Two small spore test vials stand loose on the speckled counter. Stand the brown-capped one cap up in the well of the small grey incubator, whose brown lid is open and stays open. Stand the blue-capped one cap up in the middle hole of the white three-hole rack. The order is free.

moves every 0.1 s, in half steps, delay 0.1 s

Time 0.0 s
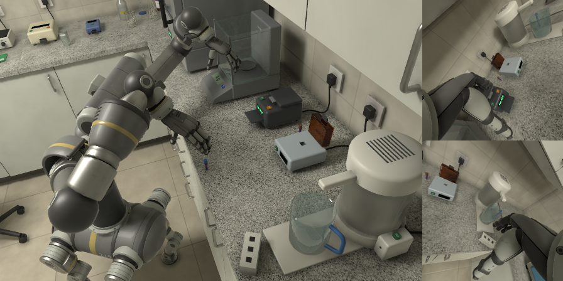C541 R471644415500600500595500468081t513490603i518589604m503590605r489590602l476588586e415631356 L496649519500600500405500531081t513510603i518411604m503411605r489410602l476412586e454655585

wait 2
Li501500500r500509501l500502501
Lm501500500r500536496l502520506
Li502500500m502500500r502554473l505545497
Lr502545457l506552474
Lr502522461l504535460
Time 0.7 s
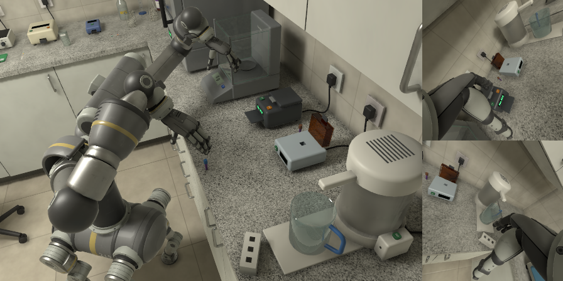C541 R472644415500600500595500468081t513490603i518589604m503590605r489590602l476588586e415631356 L496649519500600500405500531081t513510603i519411604m504411605r489445598l478433591e454655585

Lr501504479
hold
Ll501500497
L500500500r500500498l500500498
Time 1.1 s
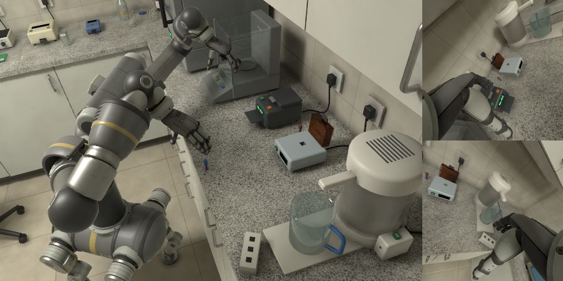C541 R472644415500600500595500468081t513490603i518589604m503590605r489590602l476588586e415631356 L496649519500600500405500531081t513511603i520411604m505411605r492467559l482468552e454655585

Ri501500500r500491501l500498501
Rm501500500r500464495l502480506 Lr500500498
Ri502500500m502500500r502446473l505455497
Rr502455456l506448474
Rl504465460 Lr500499499
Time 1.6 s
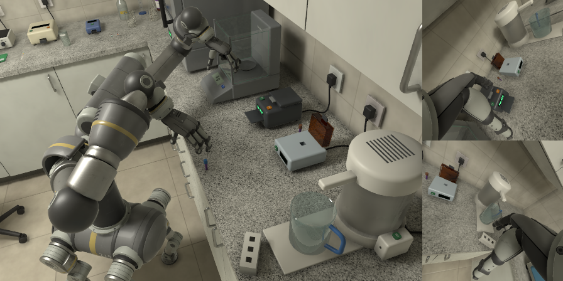C541 R472644415500600500595500468081t513490603i519589604m504590605r489555597l478567591e415631356 L496649519500600500405500531081t513511603i520411604m505411605r492467557l482468550e454655585

Rr501496480
Rl500499487
Ri500499501r500501495l500501495
R501512511500494500500t500503501i500494501m500496500
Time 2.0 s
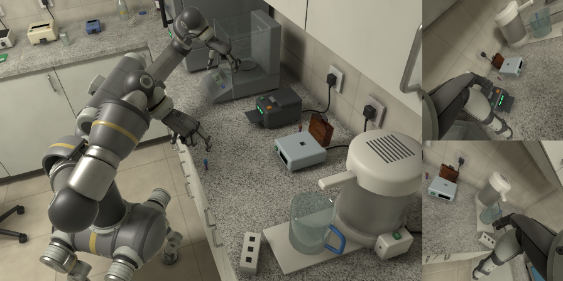C541 R472644415500600500595500468081t513489603i520589604m505590605r492533559l482532553e415631356 L496649519500600500405500531081t513511603i520411604m505411605r492466556l482468550e454655585

R501530529500484500500t500507501i500490501m500493500
R502550548500476500500t500510501i500489500m500490500
R503564563500472500500t500511500m500489500
R502572571500470500500t500511500i500494499m500489500
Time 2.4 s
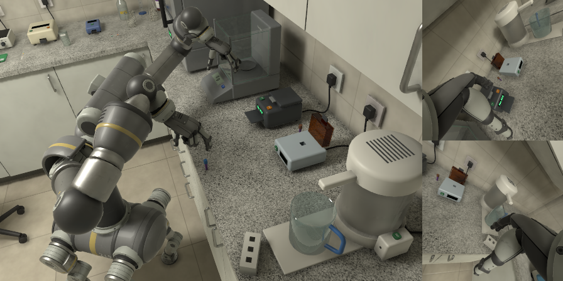C541 R472650420500600500598500478072t513496605i520578606m505583605r492534555l482533550e418633357 L496649519500600500405500531081t513511603i520411604m505411605r492466556l482468550e454655585

R503572572500470500500t500511500i500493500m500489500
R503572572500470500500t500511500i500490500m500489500e544520520
R503574572500468500500t500512500i500489500m500488500e546524524
R503574572502468499500t500501500i500498500m500498500e549532526
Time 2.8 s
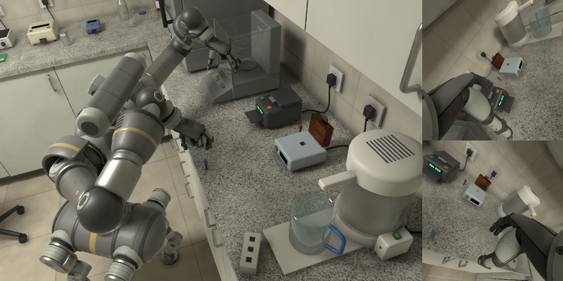C541 R473666436500600499600500501048t513509605i520570605m505570605r492534555l482533550e428638360 L496649519500600500405500531081t513511603i520411604m505411605r492466556l482468550e454655585

R503574572503470501500t501513498i500494499m500494498r500500499l501500499e551534530
R505574572500470500500t500499500i500498500m500498500r500499500l501500500e551534534
R504574570500468500500t500503500i500495500m500495500r500500501
R502574562500468500500t500502500i500499500m500499500r500500501
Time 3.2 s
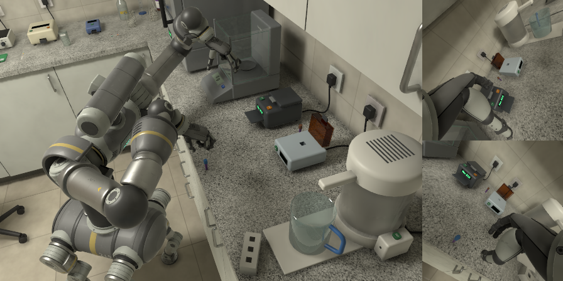C541 R474682452500600500597500524031t513519604i520562605m505562604r492534555l482533550e439645367 L496649519500600500405500531081t513511603i520411604m505411605r492466556l482468550e454655585

R502574548502470499500t501521495i499490498m500491497r500501498l500500499
R502562530502472499500t499500500i500499500m500499500r500500499l499500500
R499548516500474500500t500502500i500498500m500499500l499500500
R498528505500482500500t499491502i501504501m500503502r500500501l500500501
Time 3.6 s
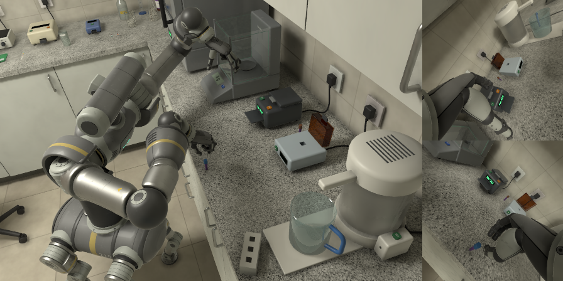C541 R474697462500600500589500546015t513528602i519556604m505556603r492534554l482533549e446655372 L496649519500600500405500531081t513511603i520411604m505411605r492466556l482468550e454655585

R500512500m500502501
hold
hold
R500502500t501500500
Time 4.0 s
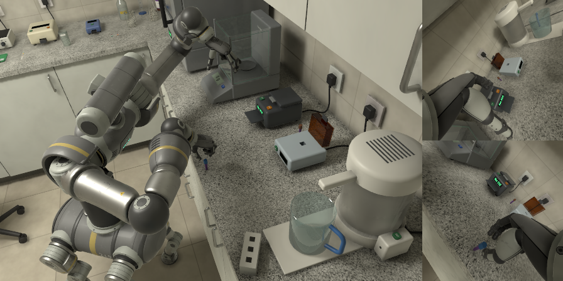C541 R474701463500600500585500553027t512520604i520560605m505560605r492534555l482533550e446658371 L496649519500600500405500531081t513511603i520411604m505411605r492466556l482468550e454654585

R502512499t500504500i500497500m500496500
R502524499t500505500i500495500m500495500
R502526499m500495500
R500522500t500504500i500495500m500495500
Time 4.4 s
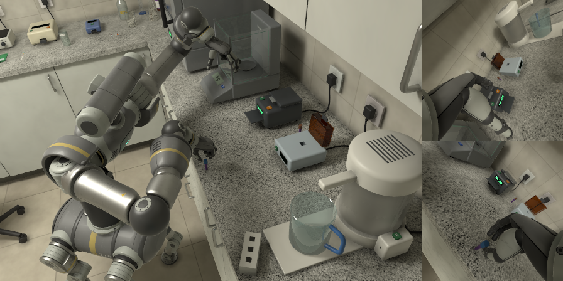C541 R474704463500600500585500552021t512523604i520557605m505556605r492534555l482533550e446660371 L496649519500600500405500531081t513511603i520411604m505411605r492466556l482468550e454654585

R500514500t500503500i500495500m500495500
R500508500t500503500i500495500m500495500
Rt500503500i500495500m500495500
Rt500504500i500496500m500496500
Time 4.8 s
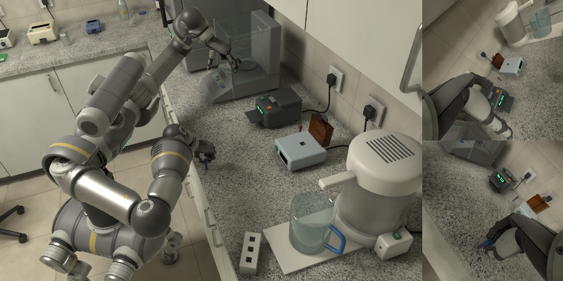C541 R474707463500600500585500552011t513527604i520551605m505550605r492534555l482533550e447662371 L496649519500600500405500531081t513511603i520411604m505411605r492466556l482468550e454654585

Rt500504500
Rt501504499i499498499m500498499l500500499
Rt501510496i499496498m500496497r500500498l500500498
Rt502514494i498493497m500494496l501500498
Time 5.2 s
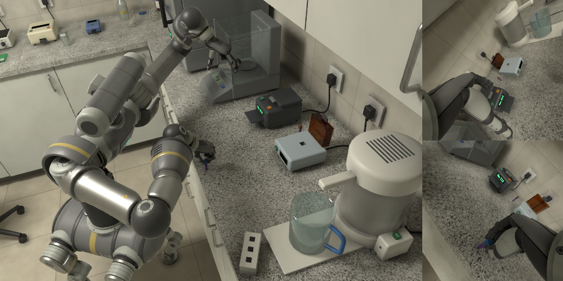C541 R475707463500600500585500552008t513528605i520549605m505548605r492534555l482533550e447662371 L496649519500600500405500531081t513511603i520411604m505411605r492466556l482468550e454654585

R500498500r500500497l501500498
R501480497500504500500t501513496i499492498m499494498l501501498
R503458489500510500500i499492497r500500498e494466496
R510444468500514500500r500500498l500500498e478458480
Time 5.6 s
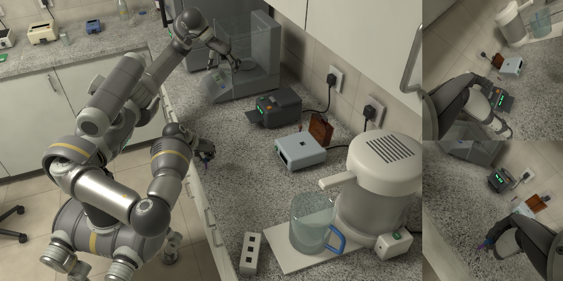C541 R475704462500600500586500551006t513530604i520549605m505548605r492534552l482533547e447661371 L496649519500600500405500531081t513511603i520411604m505411605r492466556l482468550e454655585

R518442443500514500500m500494497r500500498l500500498
R528458418500514500500
R536478403500514500500r500500498l500500498
R538492395500514500500
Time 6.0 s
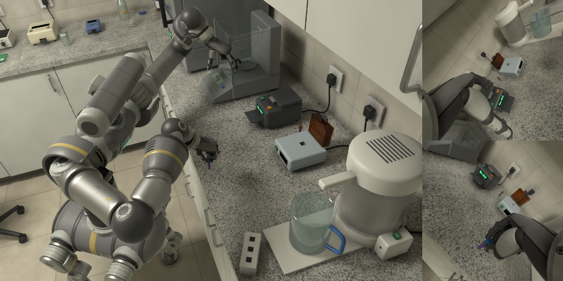C541 R479694449500600500591500541006t513530604i521549605m505547605r492534550l482534545e439655363 L496649519500600500405500531081t513511603i520411604m505411605r492466556l482468550e454655585

R537496393500514500500
R536494394500514500500r500501498l500501499
R538494395500516500500e442506462
R538494395500516500500e446502469
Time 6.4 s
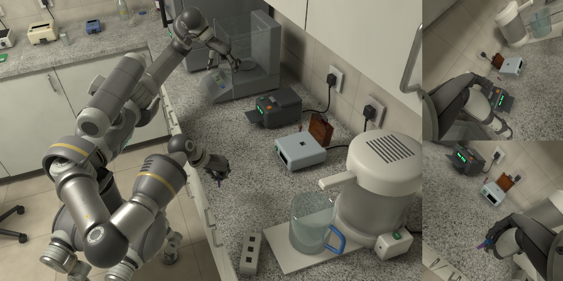C541 R487692426500600500595500531006t513530604i521549605m505547605r492534548l482534544e425658352 L496649519500600500405500531081t513511603i520411604m505411605r492466556l482468550e454655585

R538494395498514501500
R536494394498514501500
R538496395499514498500
R538496395499516498500
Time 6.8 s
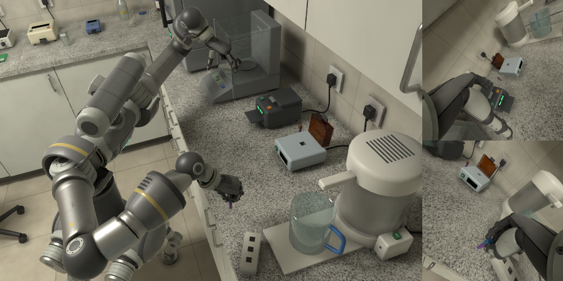C541 R495691403500600500598500520006t513530604i521549605m505547605r492535548l482534543e415660346 L496649519500600500405500531081t513511603i520411604m505411605r492466556l482468550e454655585

R537496396500516500500
R535500401500514500500
R532506414500514500500
R523518439500514500500
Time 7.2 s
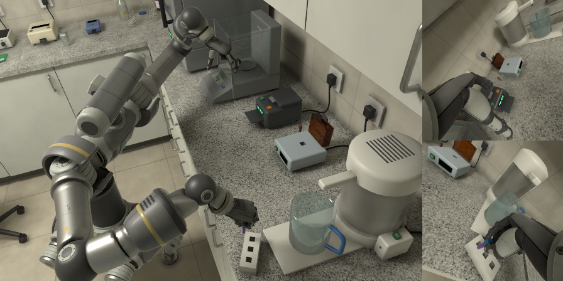C541 R503691381500600500600500510006t513530604i521549605m505547605r492535548l482534543e410662344 L496649519500600500405500531081t513511603i520411604m505411605r492466556l482468550e454655585

R512526467499512498500e495502498
R504520487
R500508496
hold
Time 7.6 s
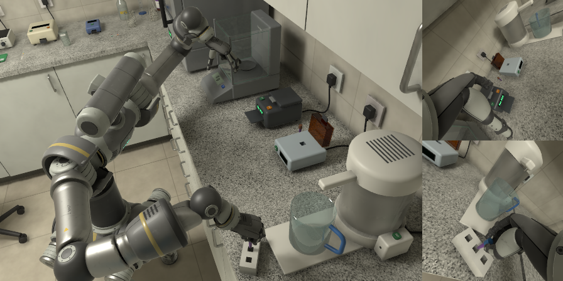C541 R505695374501600500600499503006t513530604i521549605m505547605r492535548l482534543e409662344 L496649519500600500405500531081t513511603i520411604m505411605r492466556l482468550e454655585

hold
Ri498492497m500496498r500501499l500501499
hold
R501500502
R500510500501500497500
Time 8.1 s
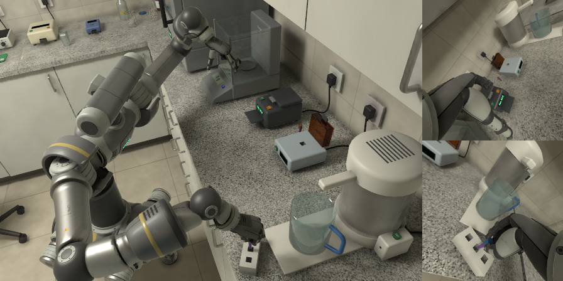C541 R505695374501600500600499503006t513530604i520549605m505547605r492536547l482535543e409663344 L496649519500600500405500531081t513511603i520411604m505411605r492466556l482468550e454655585

R498520501503500492500
R498528501
R498532501
R500536500
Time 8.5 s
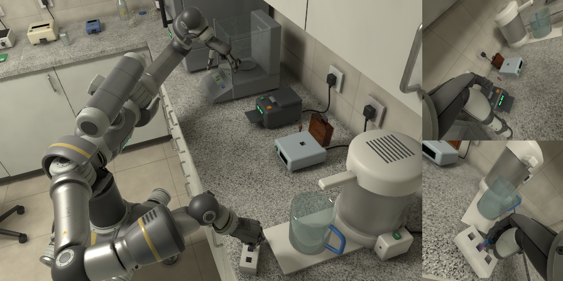C541 R505700374504600501600496503006t513530604i520549605m505547605r492536547l482535542e407665343 L496649519500600500405500531081t513511603i520411604m505411605r492466556l482468550e454655585

R500534500
R500524500
R500512500
hold
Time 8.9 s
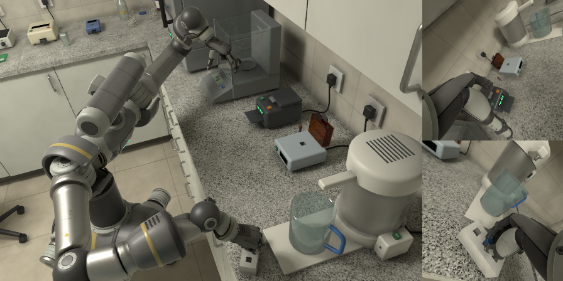C541 R505706374504600501600496503006t513530604i520549605m505547605r492536547l482535542e407667343 L496649519500600500405500531081t513511603i520411604m505411605r492466556l482468550e454655585

hold
hold
Rt500509497i498494498m500497499 L524516494500498500500t500498501i500504501m500502500
Rt500503499i499498499m500499499 L548530489500496500500t500495501i500508501m500505500
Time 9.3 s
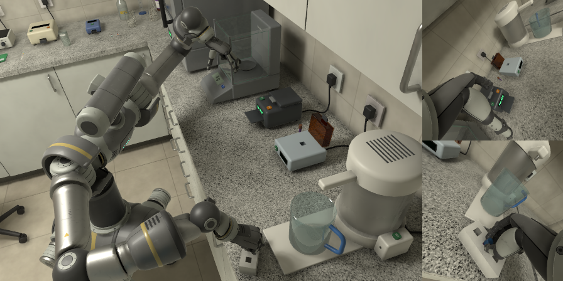C541 R505706374504600501600496503006t513530604i520549605m505547605r492536547l482535542e407668343 L496649519500600500405500531081t513511603i520411604m505411605r492466556l482468550e454655585

Rt500499500i500501500m500501500 L570544482500496500500t500492501i500511501m500508500
L584552480500496500500t500490501i500511500m500510500
Rt500499500i500501500m500501500 L589556477500494500500t500489500i500510500m500511500
Rt500499500i500501500m500501500 L589558477500494500500t500489500i500511500m500512500
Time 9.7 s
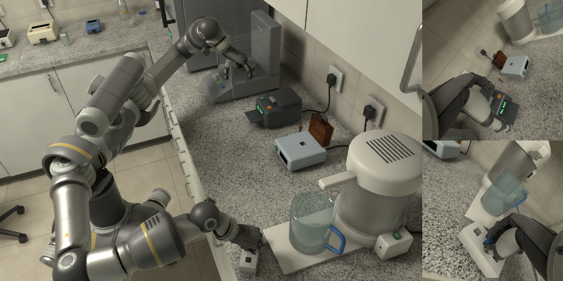C541 R505706374504600501600496503009t512528604i520551605m505548605r492536547l482535542e407668343 L512659515499600500404499528067t513501605i520424605m505420605r492466556l482468550e458656583

Rt500497500i500503500m500503500 L587558478499494498500t500489500i500511500m500512500
Rt500493500i500507500m500509500r500500501l500499502 L588556479499494498500t500489500i500511500m500511500e532502475
Rt500492500i500505500r500499503l500499503 L590556479t500489500i500505500m500511500
R500498500t500491500m500506500r500498506l501498505 L589554477501496497500t500491500i500505500m500505500
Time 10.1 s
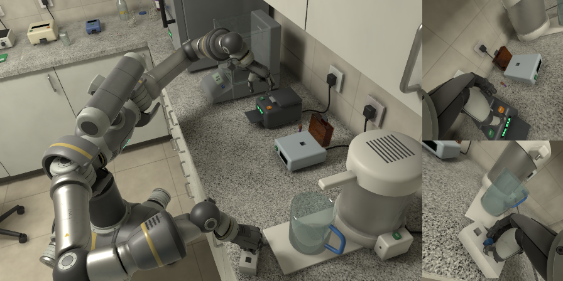C541 R505706374504600501600496503017t512525604i520555605m505554605r492536547l482535543e407668343 L531671510499600500403500524040t513488605i520437606m505434605r492466556l482468550e466657577

R500484500l500499503 L589558477502494499500t500497500m500505500
R500466500r500500503 L587558478500494500500i500501500m500501500
R500454500t500502500r500500502l500500501 L587556478499494498500t500494499i500505499m500505499r500500499l500499499e542506451
R500448500499500503500t500503501r500500503l501499503 L586558479499494498500t500499500i500501500m500501500r500501500l500499500
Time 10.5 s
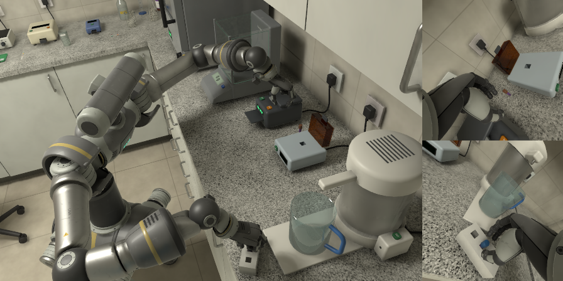C541 R505701374504600501600496503027t512518604i520557605m505557605r492534553l481533547e407667343 L551684505499600500402499520031t513483605i520440605m505439605r492466556l482468550e475659568

R502440499498500505500t500504501 L574560482499494498500t500495499i500503499m500503499
R503434501l500500501 L556564487500494500500t500501500i500498500m500499500
R501440502499500503500l500500501 L532554493
R500454500500500504500 L513540495499496498500r500499500
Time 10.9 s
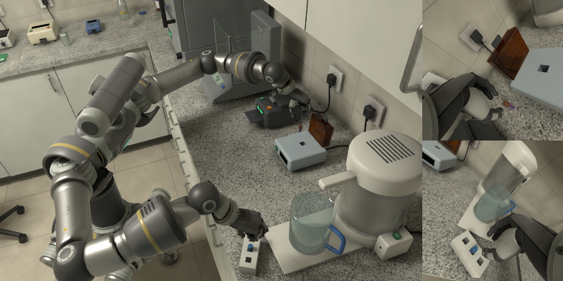C541 R505688374502600500600498503023t512521605i520557605m505558605r492534555l482533549e409662344 L565697501499600500401499516025t513479604i520442605m505442605r492467556l482467550e483663558

R500474500e505482504 L505522497
L502508499
hold
hold
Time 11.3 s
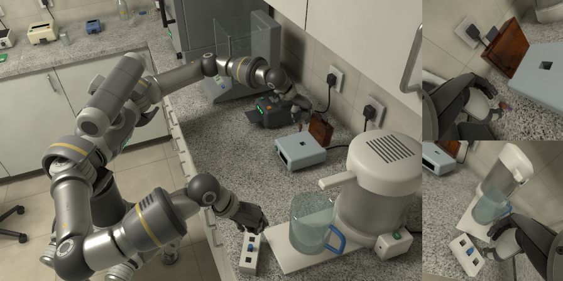C541 R505684374500600500600500503023t512522605i520557605m505558605r492534556l482533550e411658345 L566701501500600500401500515027t513480604i520441605m505441605r492466556l482467550e484665557

hold
R500500500
L498506501t500497500i500502500m500503500
L497518499t500496500i500504500m500504500
L497528499t500496500
